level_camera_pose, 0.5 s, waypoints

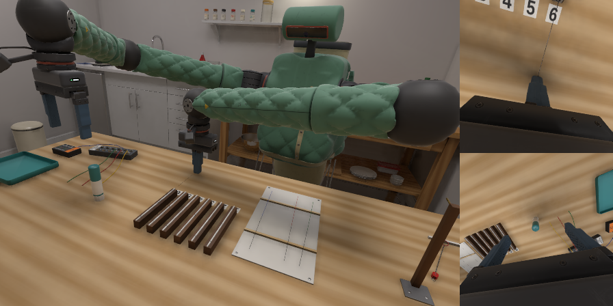R -341 181 512, 0 100 0, -86 0 51, 110. L -79 357 688, 0 100 -1, -93 0 37, 0. Camera 382, 3 39 92, 100 -7 0
R415545378500600500414500551110 L480589422500600499407500537000

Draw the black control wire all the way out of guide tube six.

L486590436500600500407500537000
